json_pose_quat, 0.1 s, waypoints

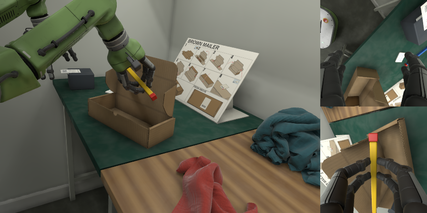R 506 -144 173, 61 -1 -79, -73 36 -57, 8, tips 19 -11 145, 18 12 146, -18 12 146, -18 -12 146. L 451 224 152, 30 -3 -95, 87 42 27, 126, tips 18 74 147, 18 -74 147, -18 -74 147, -18 74 147. Base. Camera 31 -588 371, 73 57 -38, 64 -76 9
{"right": {"position": [0.506, -0.144, 0.173], "rotation": [0.263, -0.533, 0.782, -0.188], "gripper": 0.008, "thumb": [0.019, -0.011, 0.145], "index": [0.018, 0.012, 0.146], "middle": [-0.018, 0.012, 0.146], "ring": [-0.018, -0.012, 0.146]}, "left": {"position": [0.451, 0.224, 0.152], "rotation": [0.136, 0.535, 0.831, 0.072], "gripper": 0.126, "thumb": [0.018, 0.074, 0.147], "index": [0.018, -0.074, 0.147], "middle": [-0.018, -0.074, 0.147], "ring": [-0.018, 0.074, 0.147]}, "base": [0.000, 0.000, 0.000]}

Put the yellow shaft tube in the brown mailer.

{"right": {"position": [0.533, -0.128, 0.095], "rotation": [0.200, -0.673, 0.682, -0.204], "gripper": 0.000, "thumb": [0.019, 0.010, 0.134], "index": [0.018, -0.017, 0.130], "middle": [-0.018, -0.022, 0.126], "ring": [-0.018, 0.019, 0.128]}, "left": {"rotation": [0.136, 0.535, 0.831, 0.073], "middle": [-0.018, -0.074, 0.146], "ring": [-0.018, 0.073, 0.148]}}
